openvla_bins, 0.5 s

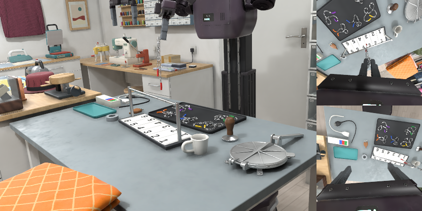R -144 -355 1379, 8 96 27, 77 11 -63, 110. L 19 -254 1187, -13 98 14, 10 15 -98, 9. Camera 442, -8 -96 -27

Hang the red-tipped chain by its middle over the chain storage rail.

128 128 128 128 128 128 255 76 138 98 123 127 133 0
